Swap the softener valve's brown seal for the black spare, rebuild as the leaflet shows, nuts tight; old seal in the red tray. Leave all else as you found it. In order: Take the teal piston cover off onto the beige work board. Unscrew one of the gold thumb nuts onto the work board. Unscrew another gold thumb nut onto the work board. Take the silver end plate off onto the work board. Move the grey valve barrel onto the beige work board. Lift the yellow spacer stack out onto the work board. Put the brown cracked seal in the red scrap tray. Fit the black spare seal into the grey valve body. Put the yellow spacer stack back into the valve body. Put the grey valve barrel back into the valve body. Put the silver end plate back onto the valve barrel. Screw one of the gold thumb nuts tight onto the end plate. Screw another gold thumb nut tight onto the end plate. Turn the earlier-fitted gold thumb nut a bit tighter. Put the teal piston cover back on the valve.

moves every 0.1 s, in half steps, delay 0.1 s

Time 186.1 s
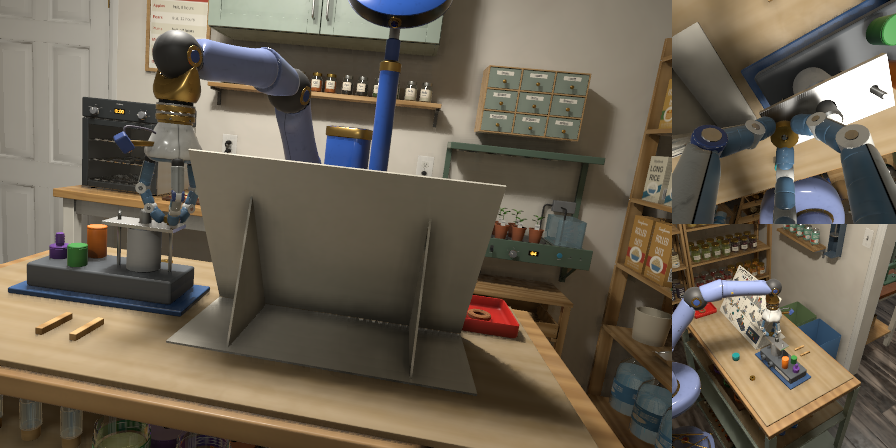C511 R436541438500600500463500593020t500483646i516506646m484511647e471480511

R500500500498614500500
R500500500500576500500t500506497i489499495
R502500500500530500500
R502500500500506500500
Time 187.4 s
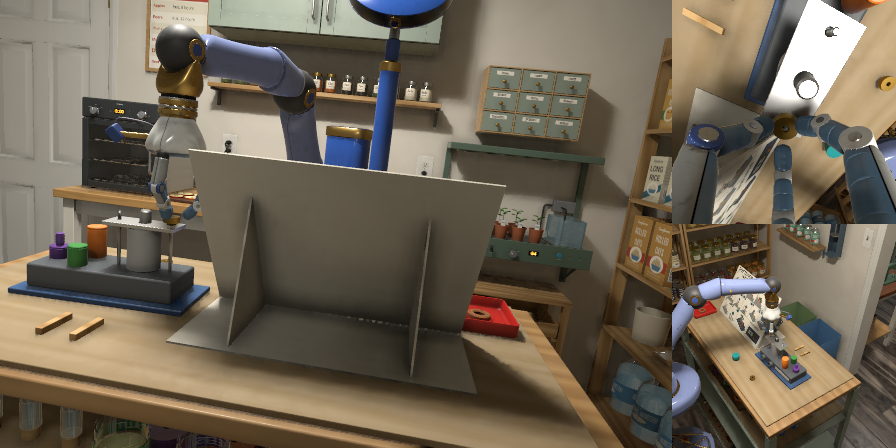C511 R437539438500600500501500600026t500480646i517511647m480510647e473480511

R500500500502382500500t500498501
R500500500500380498500i502500500m501500499
R500498500500380498500
R498498500500382500500t500499500i501500500
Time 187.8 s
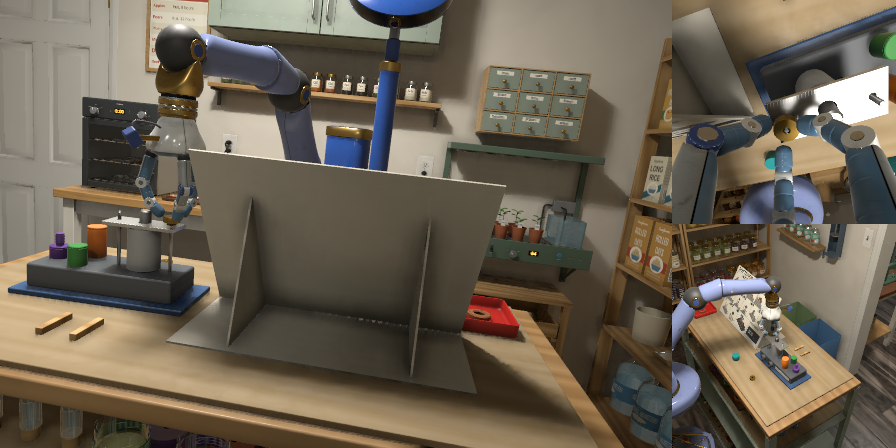C511 R437539438500600500432500573028t500479646i518512647m480511647e470480512

R500500500500382500500
R500500500500380500500
R498500502502380500500
R500500502502382500500
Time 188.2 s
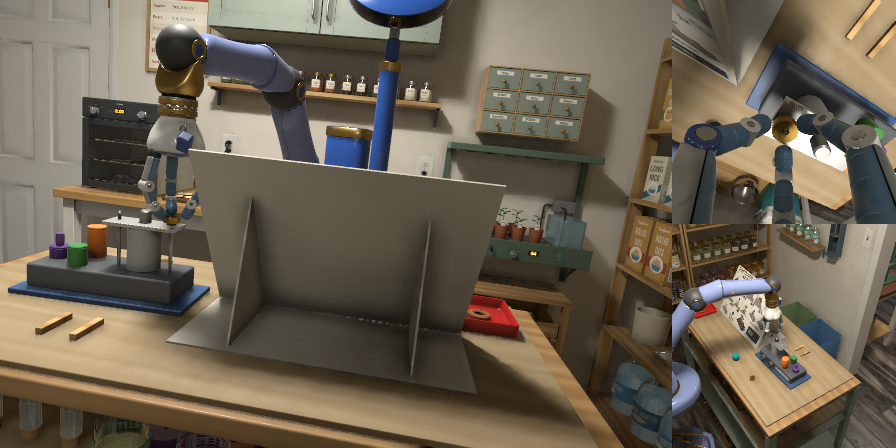C511 R437539438499600500400499495028t500478646i519511647m481511646e467479514

R500500500502382498500
R500500500500382498500
R498500500500382500500
R500498500500382500500
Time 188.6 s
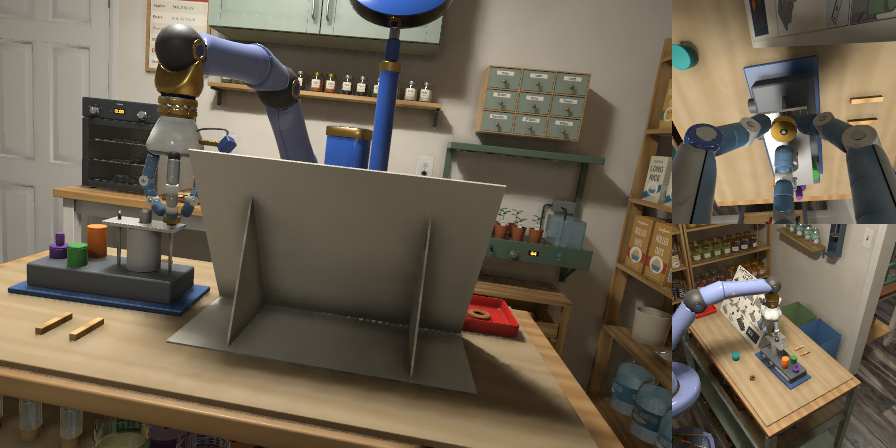C511 R437539438500600500439500421028t500478646i519511647m480511646e464479515

R500498500502380500500
R500500500502382500500
R500500500500382500500
R500500500500380500500
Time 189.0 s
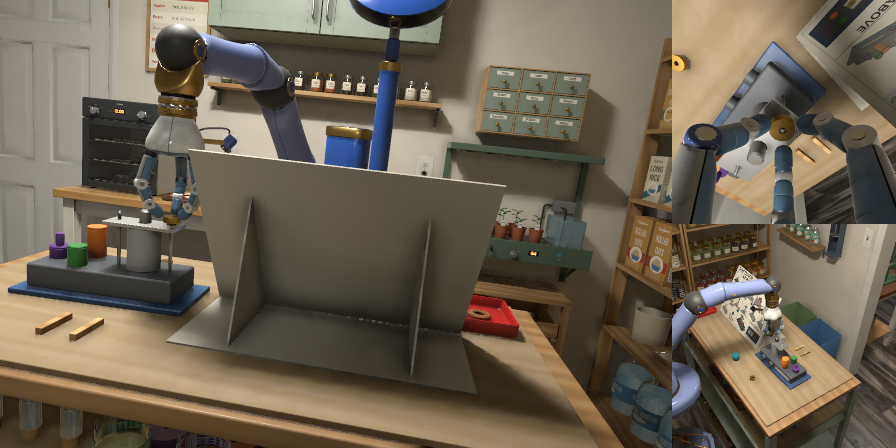C511 R437539438500600500531500405028t500478646i519511647m480511646e460479516

R500500502502380500500
R500500500502382500500
R500500500500382500500
R498500500500380500500
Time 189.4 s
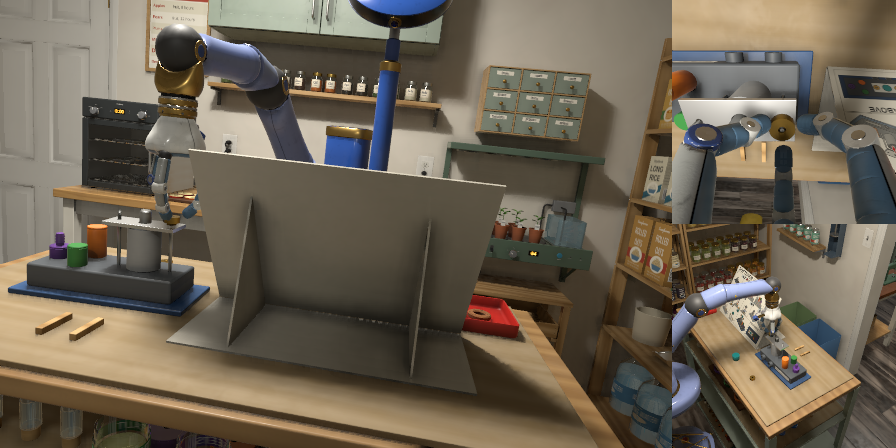C511 R437539438500600500588500452028t500478646i519511647m480511646e458480517

R500500500500382500500
R500500500502382500500
R500500500502380500500
R498502500500382498500
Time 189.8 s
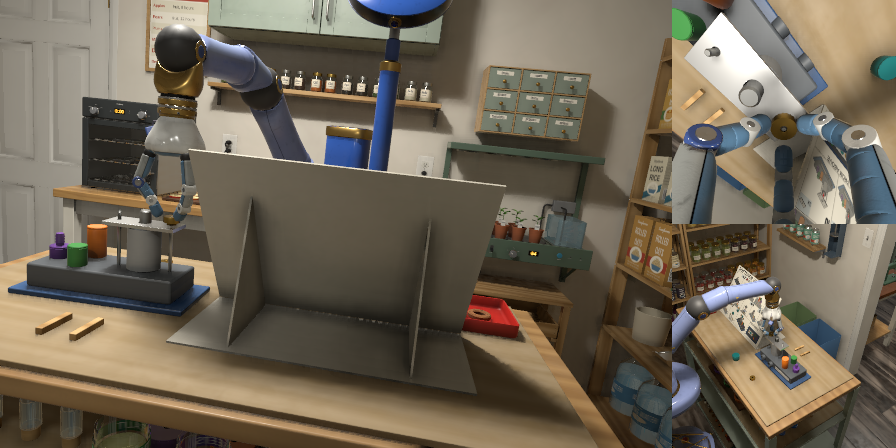C511 R437539438500600500588500547028t500478646i519511647m480511646e453481518

R500506500500386498500
R500510502500408500500
R500514502500436500500
R500510500500468500500
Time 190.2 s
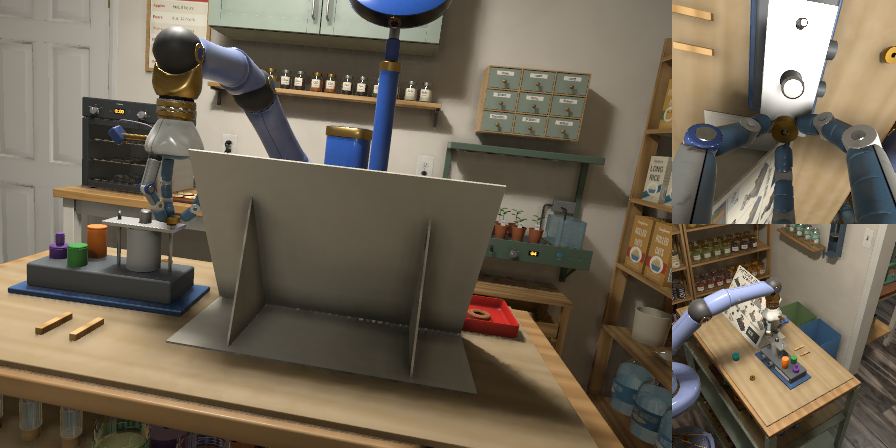C511 R437540438500600500539500592028t500478646i519511647m480511646e451482518

hold
R500500500500498500500
hold
hold
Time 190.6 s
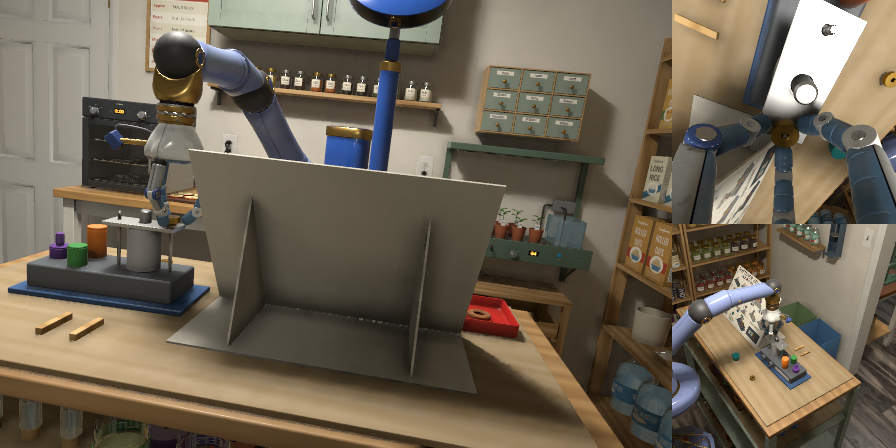C511 R437541438500600500525500597028t500478646i519511647m480511646e450482518

Rt500502500i498499500m502500500
Rt500505500i496497500m504498500
hold
Rt500502500i498499500m504498500
Ri498499499m501499499
Rt500505498i494496497m505497498
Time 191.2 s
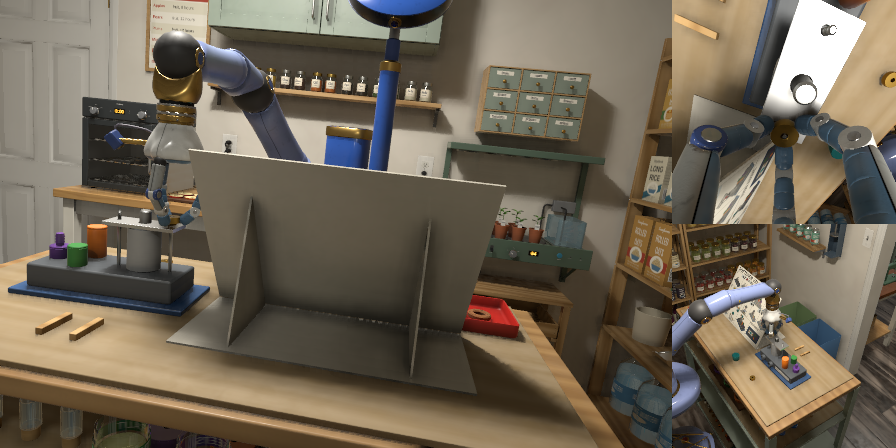C511 R437541438500600500525500597022t500481647i517510647m484509646e450482518

Rt500508496i489494494m509495495
Rt500510496i488493494m511494495
R500500500500504500500
R500498500500532500500
R500498500500568500500
R500500500498596500500
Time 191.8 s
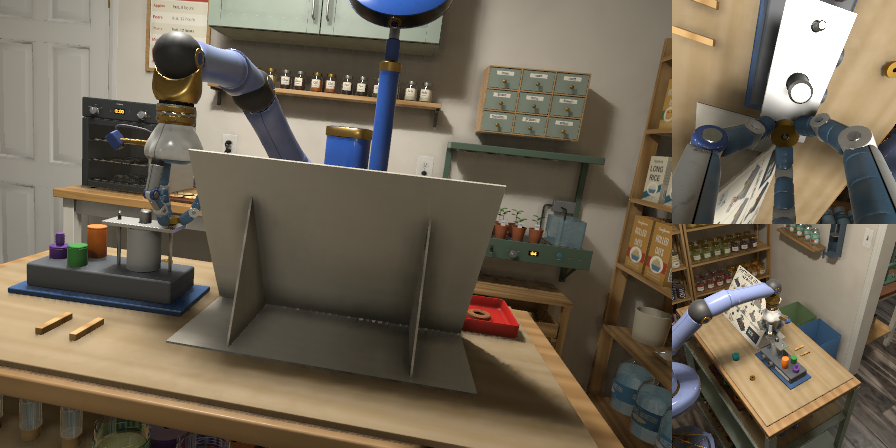C511 R437541438500600500540499592021t500482646i516510646m485509646e450482518

R500500500498610500500
R500498500500618500500
R500500500500618500500
R498500500500620500500
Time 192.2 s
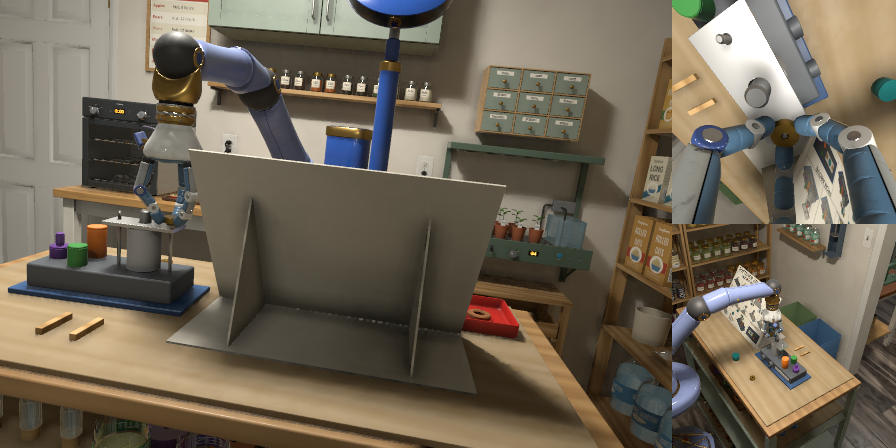C511 R436541438500600499597500525021t500482647i517509646m485509646e454480518

R498498502500620500500
R500498500500620500500
R500500502500620500500
R500500502500618500500
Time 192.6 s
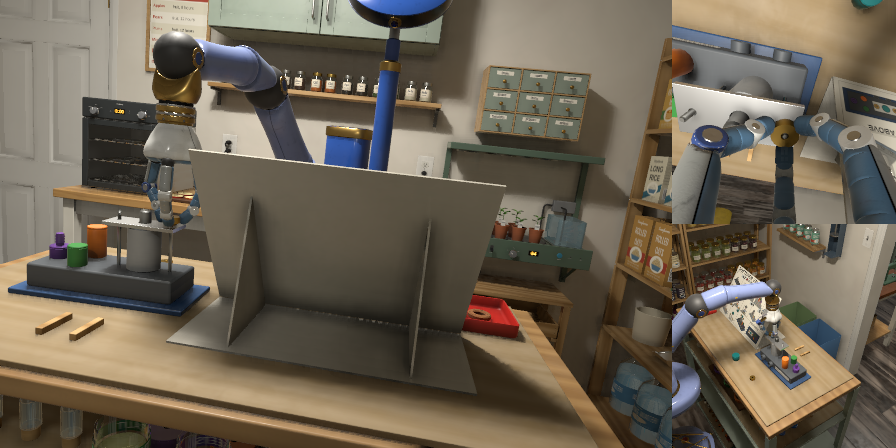C511 R436541438500600499587500450021t500482647i517509646m485509646e457480517

R500500500500618500500
R500498500500620500500
R500498500500620500500
R500500500500620500500
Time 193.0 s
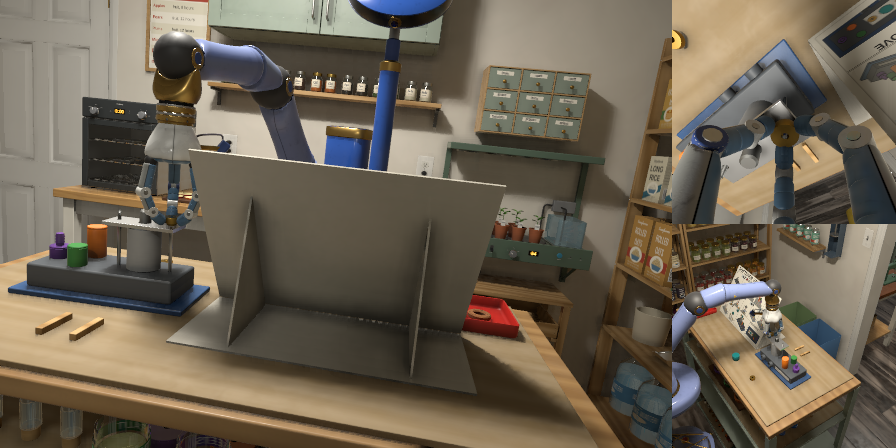C511 R436541439500600500519500402021t500482647i517509646m485509646e461479516

R500500500500620500500
R500498500500620500500
R500500500500620500500
R498502500500620500500i487497495m505489495
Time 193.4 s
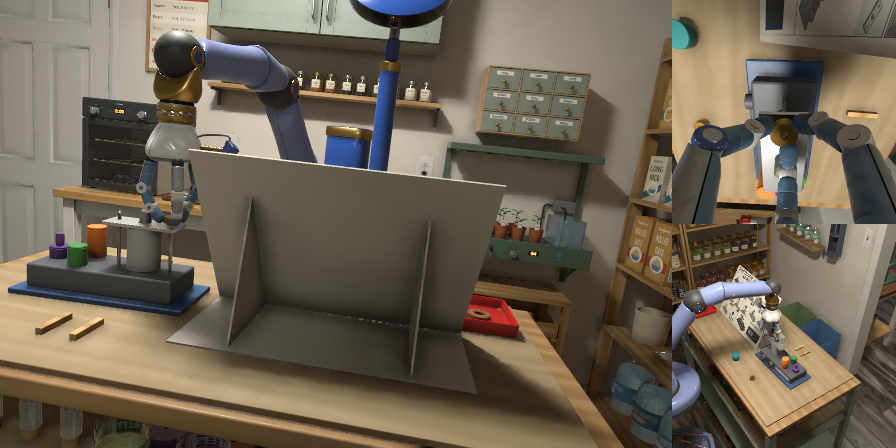C511 R436541438500600500437500423020t500482647i517506646m487513646e464479515

R496502502498620500500i487500495m505486494
R498500502498620500500
R498500502500618500500
R498500502500620500500
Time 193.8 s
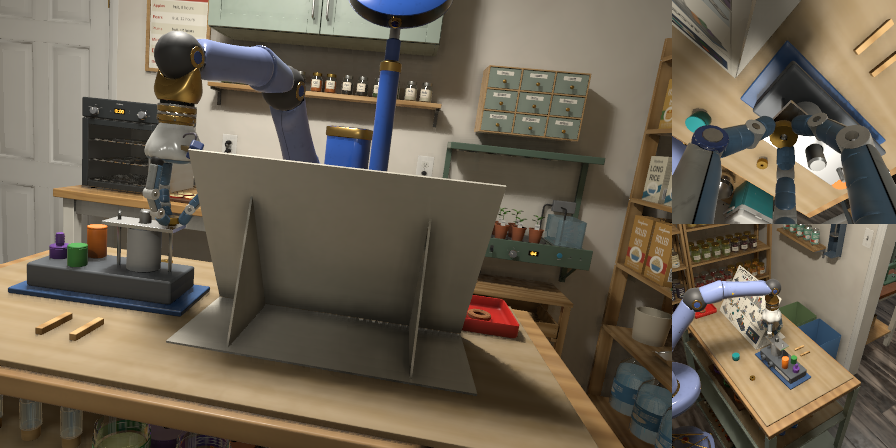C511 R436541438500600500400500499020t500482647i516508646m484511646e467479514

R499500504500620500500
R499500504500620500500
R498500502500618500500
R500500502500620502500i489499496
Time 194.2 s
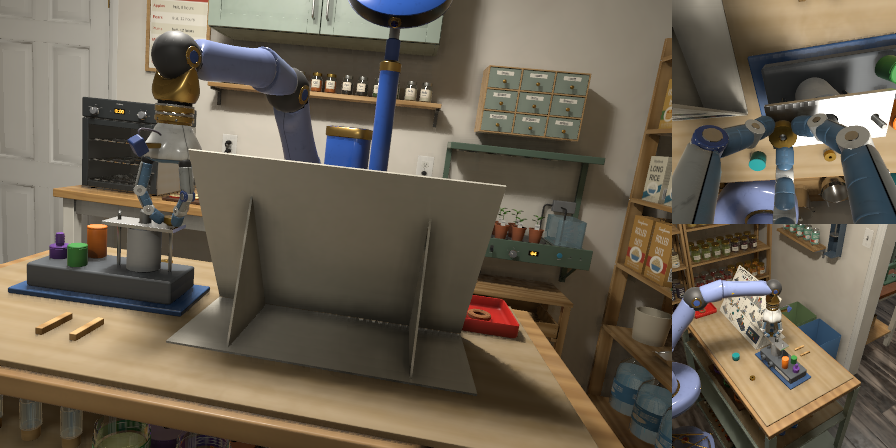C511 R436541438501600500435500576020t500482647i515508646m484510646e470480512

R500500502500620502500
R500504502500620500500i488505496m509488494
R500502502500614498500
R502502500500578500500
